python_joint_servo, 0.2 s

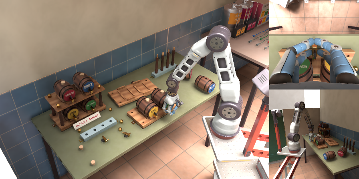R joints 27 15 139 0 27 -63, 604 -155 93, -1 0 -100, 80 60 -1, 0, tips 19 -6 146, 18 7 146, -18 15 147, -18 -13 147. Torso joints 366. Base. Camera 925 1134 1329, -5 -78 -63, -100 6 0
arm.servo_j([0.467, 0.258, 2.433, -0.005, 0.463, -1.108])
arm.gripper.move(0.000)
arm.move_thumb(0.019, -0.006, 0.146)
arm.move_index(0.018, 0.007, 0.146)
arm.move_middle(-0.018, 0.015, 0.147)
arm.move_ring(-0.018, -0.013, 0.147)
torso.move(0.366)
base.move(0.000, 0.000, 0.000)

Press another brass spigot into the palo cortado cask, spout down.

arm.servo_j([0.577, 0.294, 2.450, -0.025, 0.414, -1.181])
arm.move_thumb(0.019, -0.004, 0.145)
arm.move_index(0.018, 0.004, 0.145)
arm.move_middle(-0.018, 0.009, 0.144)
arm.move_ring(-0.018, -0.006, 0.144)
